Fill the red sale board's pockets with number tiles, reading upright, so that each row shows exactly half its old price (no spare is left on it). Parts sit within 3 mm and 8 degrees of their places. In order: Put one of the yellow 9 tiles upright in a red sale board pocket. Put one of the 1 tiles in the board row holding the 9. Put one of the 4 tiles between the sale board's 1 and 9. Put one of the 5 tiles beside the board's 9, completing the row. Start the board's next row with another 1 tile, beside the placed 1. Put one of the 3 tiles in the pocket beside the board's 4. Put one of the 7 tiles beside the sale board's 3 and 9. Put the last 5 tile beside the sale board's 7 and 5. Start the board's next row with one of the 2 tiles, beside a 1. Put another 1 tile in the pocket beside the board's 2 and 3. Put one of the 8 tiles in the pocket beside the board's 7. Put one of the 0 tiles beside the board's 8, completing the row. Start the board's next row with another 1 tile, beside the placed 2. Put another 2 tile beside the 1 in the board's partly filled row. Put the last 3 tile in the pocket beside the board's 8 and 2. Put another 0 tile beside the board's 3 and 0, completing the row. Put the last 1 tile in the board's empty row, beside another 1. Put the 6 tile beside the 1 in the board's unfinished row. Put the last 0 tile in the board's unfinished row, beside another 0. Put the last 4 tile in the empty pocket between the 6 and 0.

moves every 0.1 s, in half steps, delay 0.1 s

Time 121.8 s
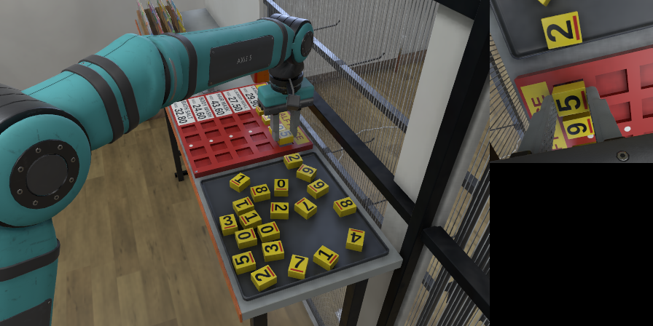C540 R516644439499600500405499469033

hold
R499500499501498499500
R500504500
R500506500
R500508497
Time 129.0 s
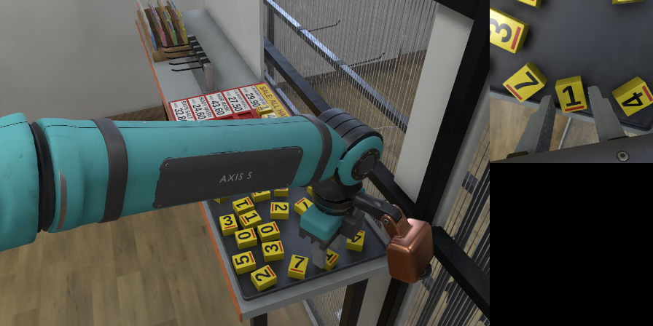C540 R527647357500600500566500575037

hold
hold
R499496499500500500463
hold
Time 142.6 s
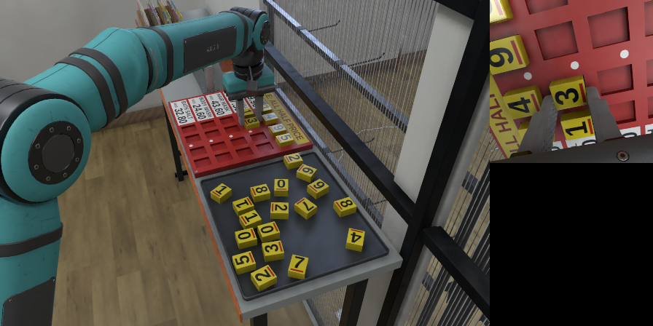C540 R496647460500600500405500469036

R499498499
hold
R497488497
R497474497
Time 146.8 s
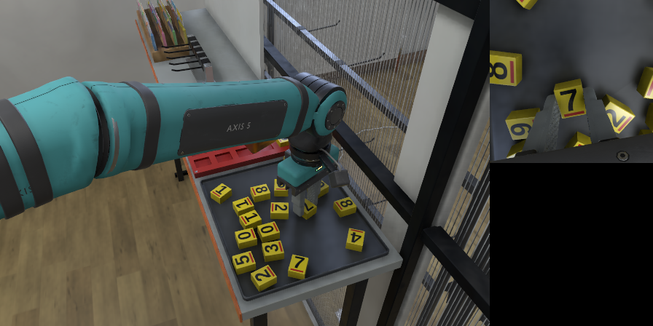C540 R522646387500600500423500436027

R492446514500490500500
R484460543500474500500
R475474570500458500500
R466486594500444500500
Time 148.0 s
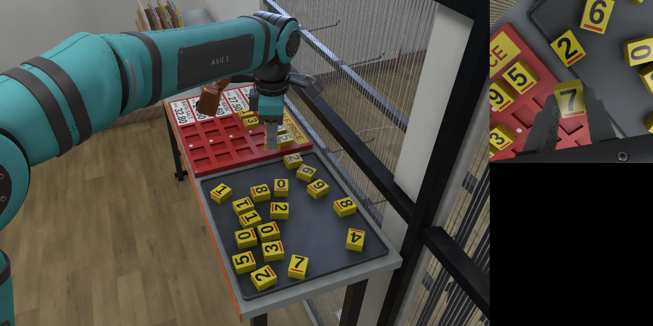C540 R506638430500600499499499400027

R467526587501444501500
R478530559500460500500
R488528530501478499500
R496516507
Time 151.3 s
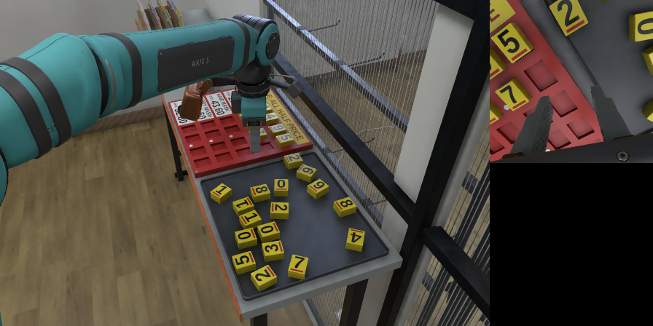C540 R498639421500600500488500401043

R483498366500564500500
R483496366500566500500
R483496366500566500500
R483496369500566500500
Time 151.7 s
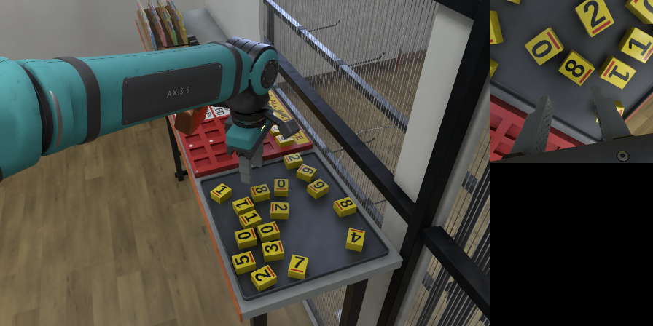C540 R496639397500600500449500414043

R483498366500564500500
R482500368497564500500
R482504368497564500500
R483512369497564500500
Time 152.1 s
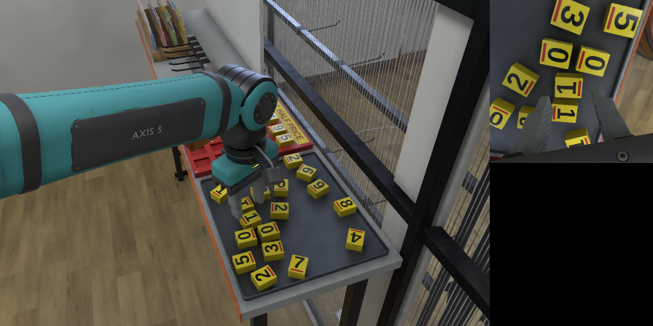C540 R494639374500600500420500441043

R485516384500558500500
R487516414500548500500
R493512449500532500500
R496508477499516499500
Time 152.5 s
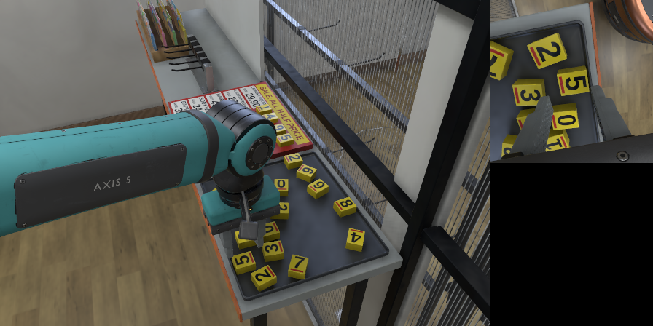C540 R492642357499600500405499468043

hold
R497498497
hold
hold
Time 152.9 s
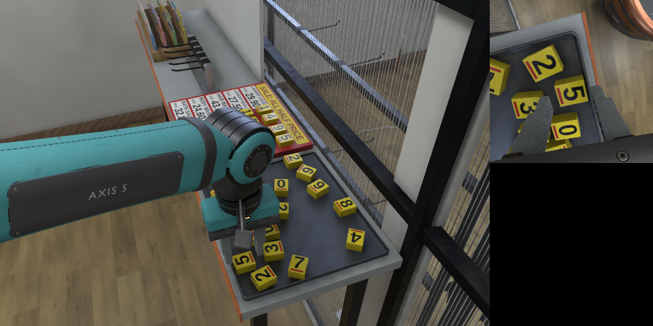C540 R492643356500600500404500471043

R499510499
R499524499
R499528499
R499522499
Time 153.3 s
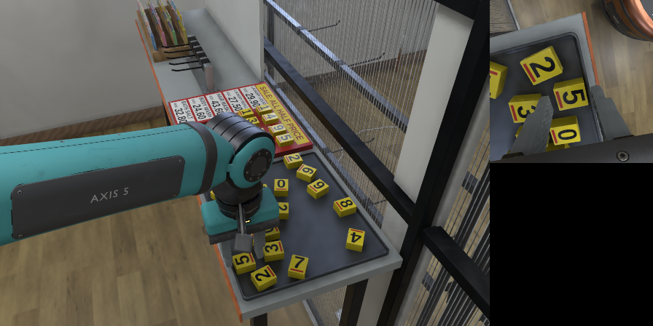C540 R492646356500600500404500471043

R500510500
hold
hold
R499498499500500500460
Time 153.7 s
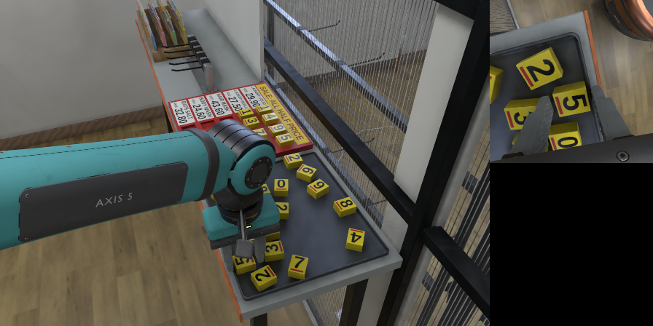C540 R492648356500600500404500471043

R497498497500500500460
R497498497500500500460
R497498497500500500490
R499498499500500500490
R499498499500500500490
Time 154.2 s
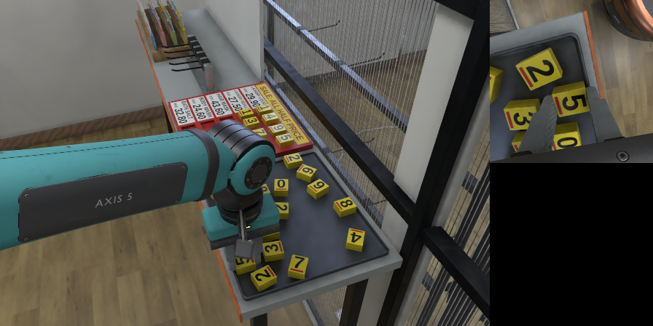C540 R492648356500600500404500471033

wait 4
R499478499
R497460500
R499446504500504500500
R500446508500510500500
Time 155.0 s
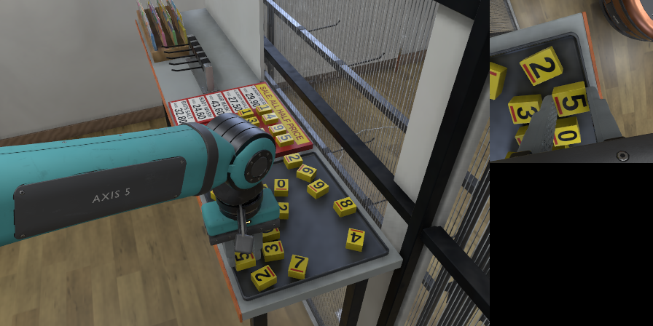C540 R492643356500600500404500471033

R504460525500532500500
R507472542500552500500
R509486558500568500500
R509494566501574499500
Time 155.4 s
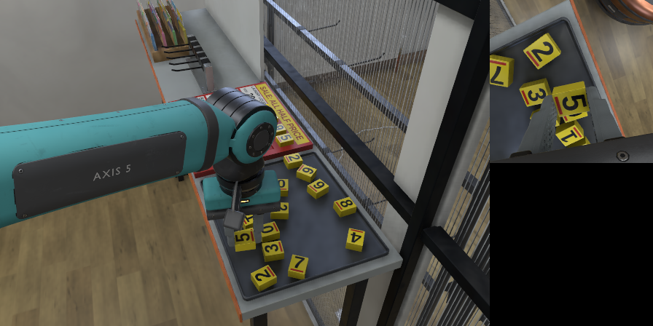C540 R493637363499600499400499498033

R509498566501576499500
R508498568501576499500
R511498568500576500500
R509496569500576500500
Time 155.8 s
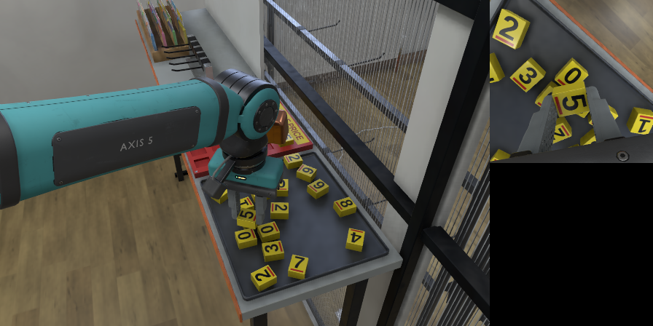C540 R495637375500600500410500544033

R511498568500578500500
R509498566501578499500
R511498568501576499500
R511498568501576499500
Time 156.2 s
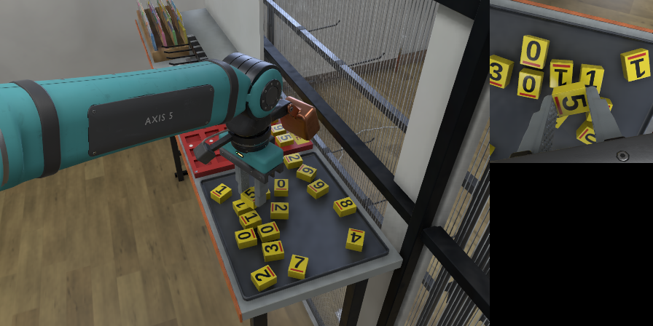C540 R497637387500600500441500580033

R511496568500576500500
R509498566500576500500
R509496566500576500500
R509498569501576499500
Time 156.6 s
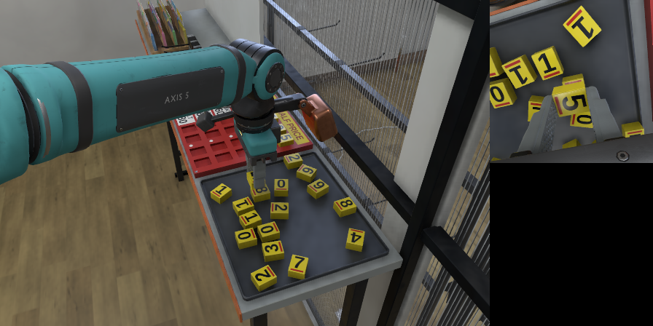C540 R499637400500600500484500599033

R511496568500576500500
R511498568500576500500
R509498566500576500500
R508498568500576500500
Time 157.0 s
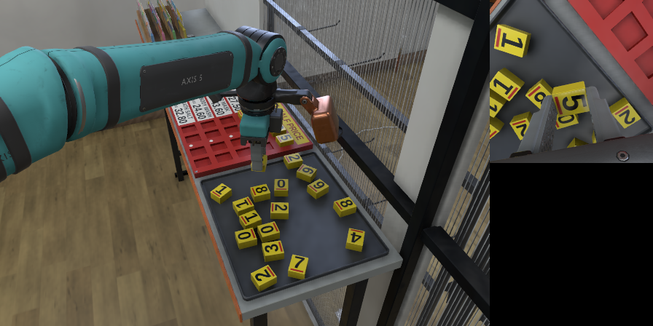C540 R501637412500600500531500595033

R511496568501576499500
R511496568500576500500
R511502568500576500500
R509506566500576500500
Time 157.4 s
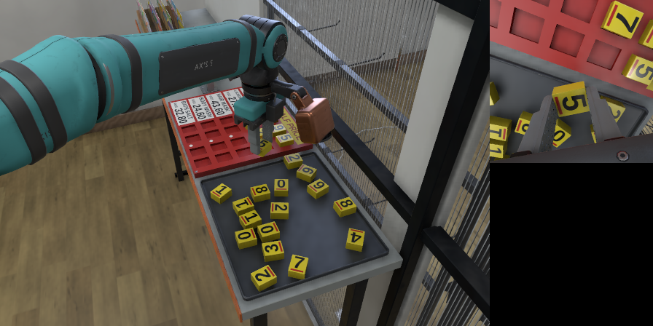C540 R502637425500600500571500571033

R509518561500574500500
R507526551501568499500
R504530534501548501500
R501528517501528501500
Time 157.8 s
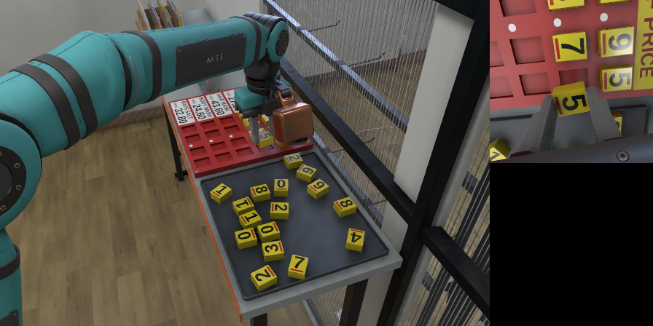C540 R504642435500600500593500536033

R499516504
hold
R499498499
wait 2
R499502499
R499506499
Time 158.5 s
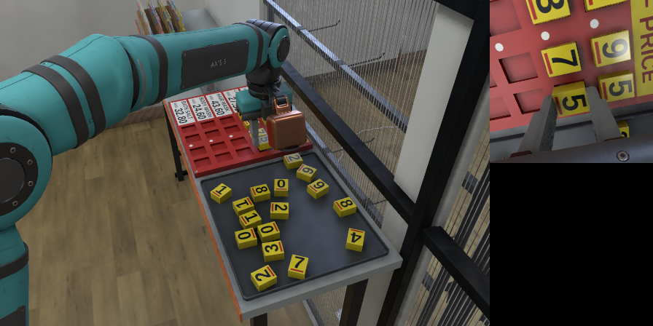C540 R504644435499600500595500531033

R499512499
R499512499
R499508499
hold
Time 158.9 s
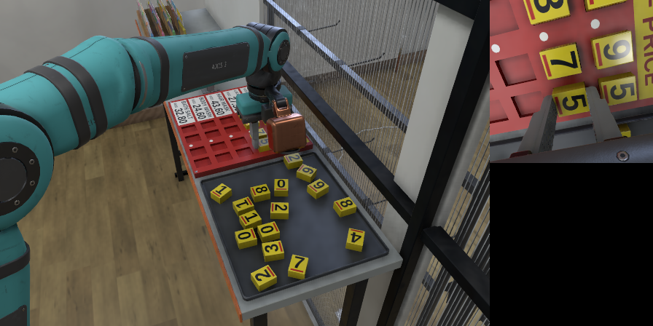C540 R504647435499600500595500531033

hold
R499498499501500499510
R499498499500500500505
hold
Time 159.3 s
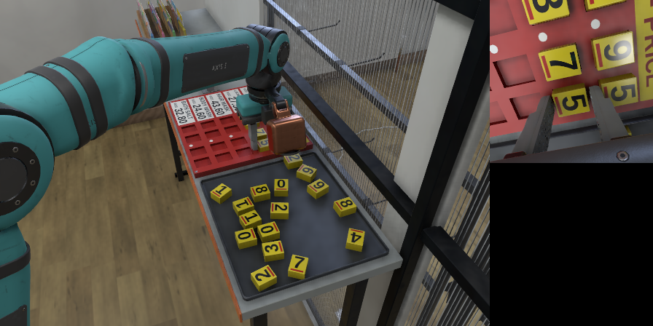C540 R504647435500600500595500531038

hold
R499494499
R499482499
R500468497
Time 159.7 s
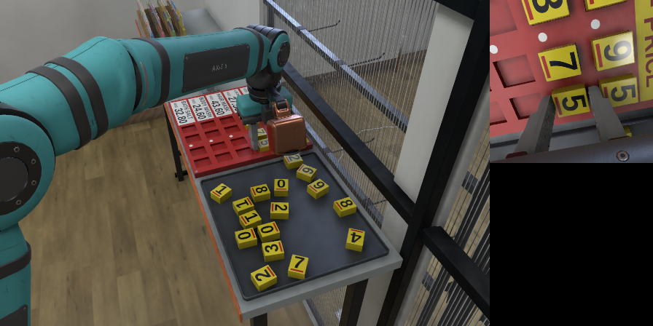C540 R504646435499600500595501531038

R505456491501502499500
R514456483501502499505
R530468468
R545482455500504500500
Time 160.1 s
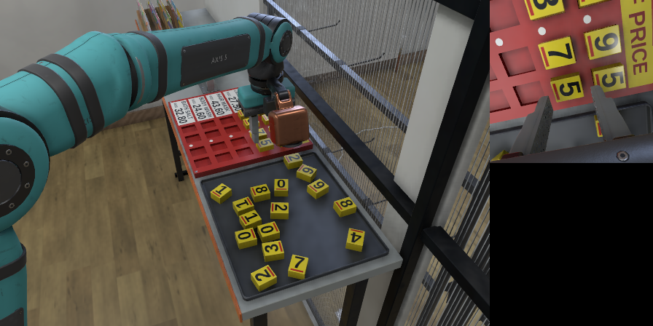C540 R507640433500600501595500531043

R556500446
R558510444500506500500
R547516453
R532516466499504499500
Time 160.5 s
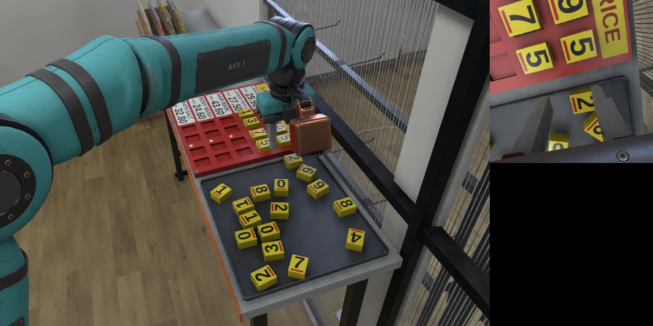C540 R517641424499600501596500528043

R516510483
hold
hold
hold
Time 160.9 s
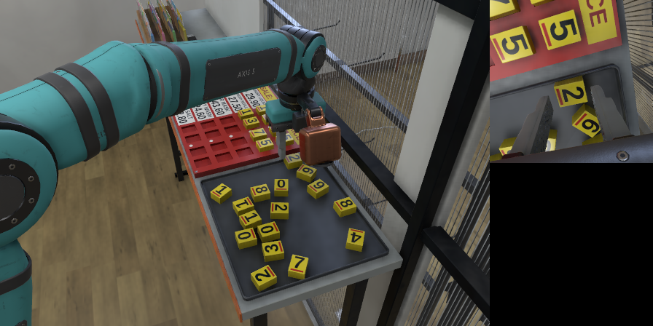C540 R519643422500600500596500527043

R497510497
R498522496
R498528496
R499520499
R499510499
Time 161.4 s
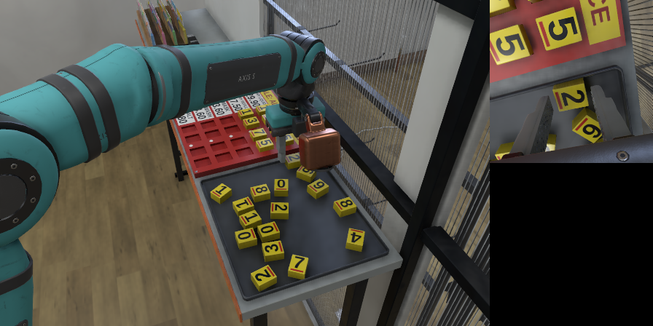C540 R519647422500600500596500527043

hold
hold
R499496499500500500460
R499496499500500500460
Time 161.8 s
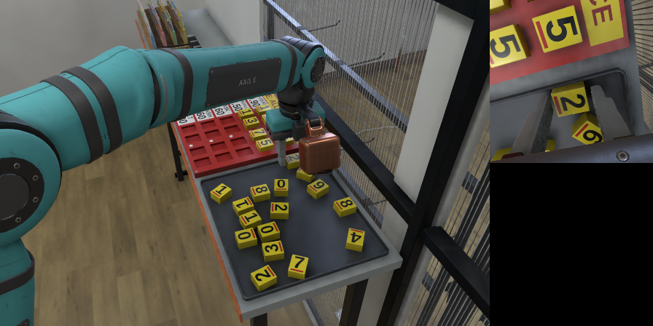C540 R519648422500600500596500527043

R499496499500500500464
hold
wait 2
R497478497
R496458499
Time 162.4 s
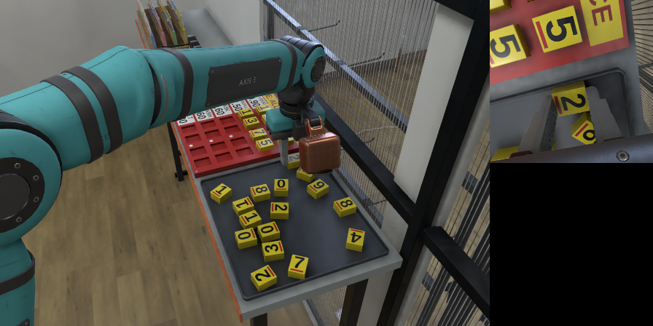C540 R519647422500600500596500527033

R493444504
R485446513
R466460536500498500500
R445470561
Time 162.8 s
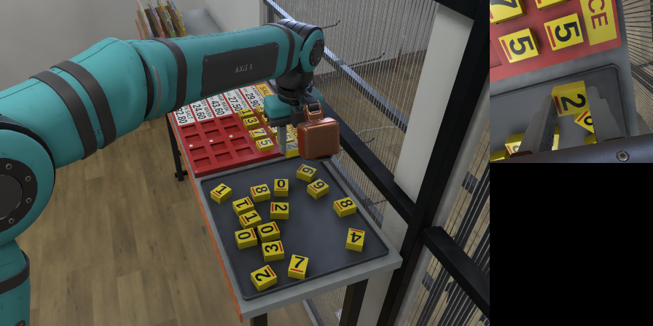C540 R517639424500600500596500527033

R426484582
R418492593501498501500
R412498596501496501500
R414498597
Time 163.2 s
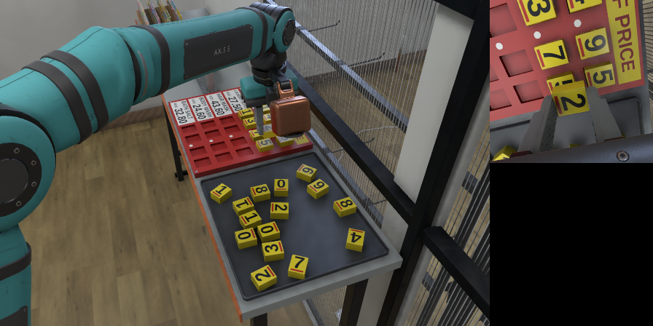C540 R503637440500600500596500528033

R412502596
R414506595503498500500
R421518587
R432524576500496500500
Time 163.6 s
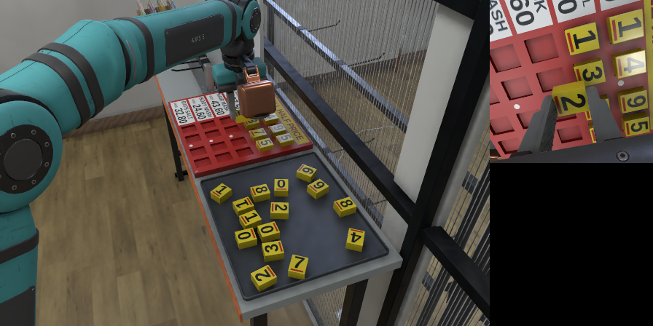C540 R488639457500600500595500530033

R453530550
R475528526
R492516506
R497506500
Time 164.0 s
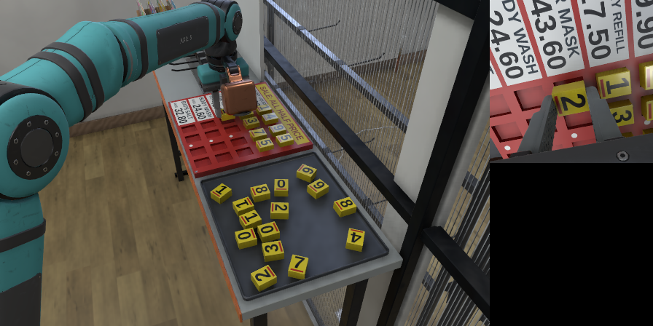C540 R482644464500600499595500531033

hold
hold
hold
R500502497
R498506496
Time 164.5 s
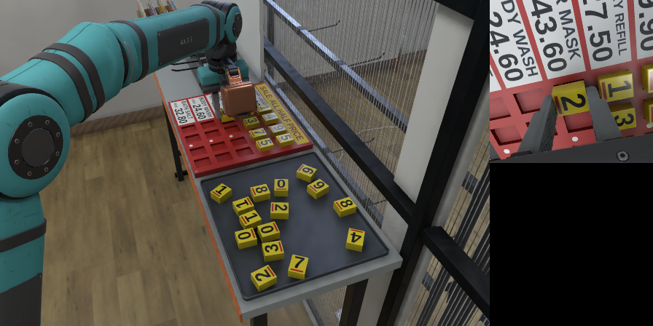C540 R482644464500600499595500531033

R498512496
R497514497
R499510499
hold
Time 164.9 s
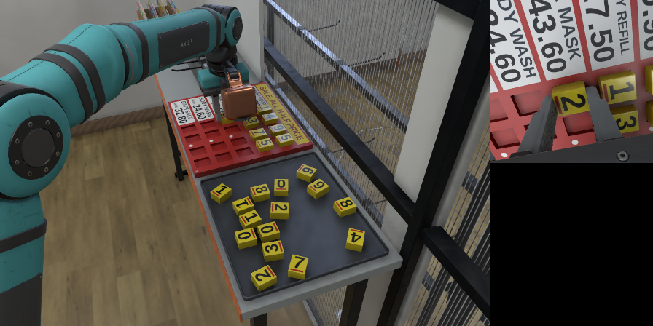C540 R482647463500600500595500531033

hold
R499498499501500499510
R499498499501500499505
R499496499
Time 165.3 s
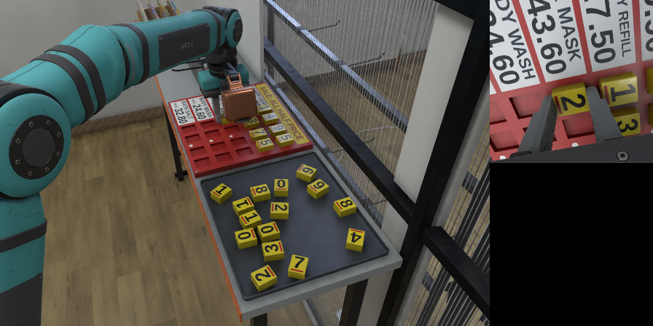C540 R482647464500600500595500531043

R499480499500500500500
R498466496
R500456486
R502456469500498500505
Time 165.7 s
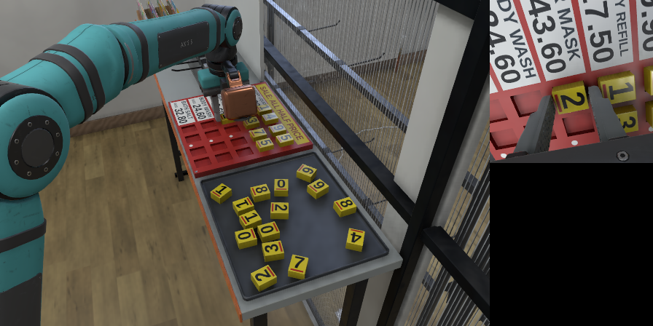C540 R482644463500600500595500531038

R508466436500496500500
R511476403500496500500
R515486382500496500500
R513492375500494500500
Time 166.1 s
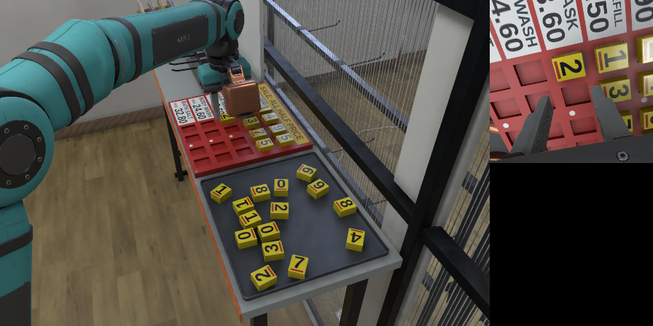C540 R484639452500600500594500533043

R516496375500494500500
R514498374500494500500
R516496375500494500500
R516496375
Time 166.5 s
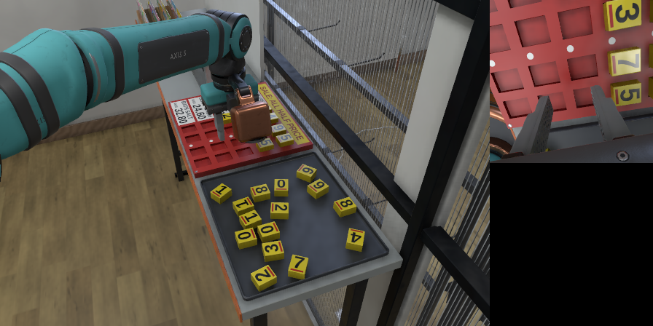C540 R487639430500600501593500536043

R514496374499494499500
R514496374499494499500
R514498374499494499500
R516502375499496499500
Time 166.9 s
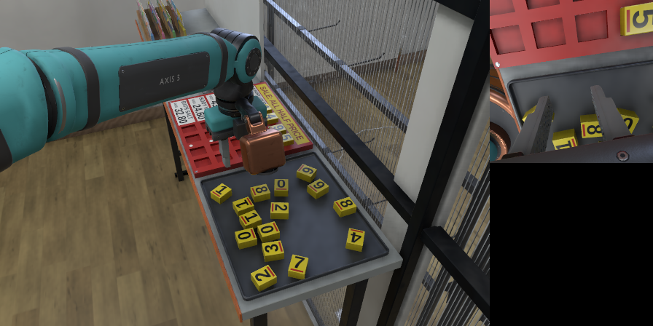C540 R491638407500600501592500540043

R516510375499496499500
R515514382499494499500
R510516405
R506516435
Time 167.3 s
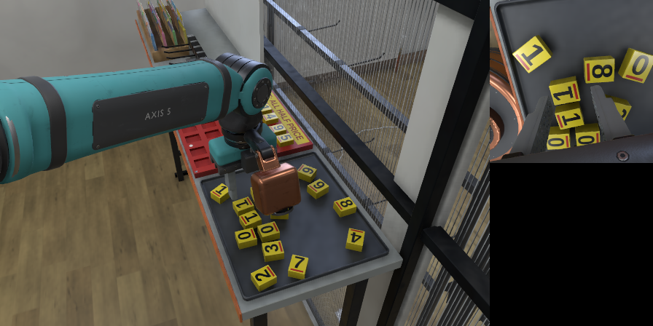C540 R494641386500600501590500543043

R502510466
hold
R498498496500498500500
hold
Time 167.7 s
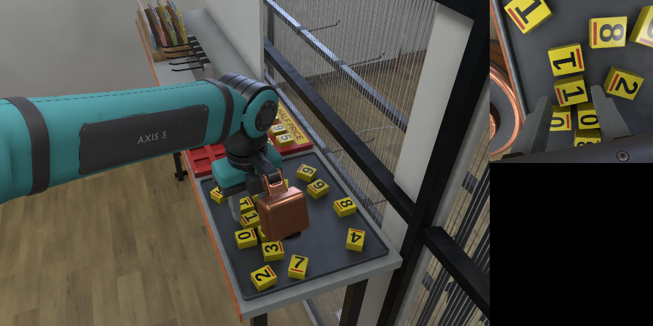C540 R495643380500600500590500543043

hold
hold
R499512499
R500524497
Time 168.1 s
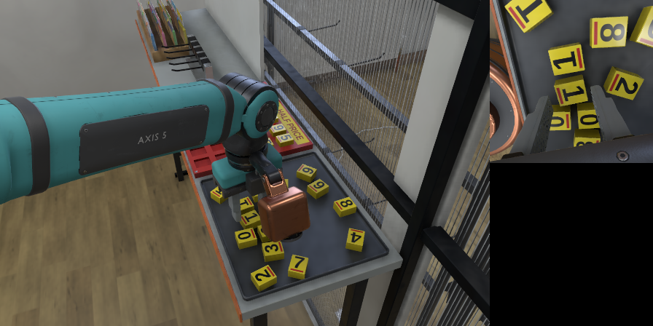C540 R495643380500600500590500544043

R500530497
R499522499
hold
hold
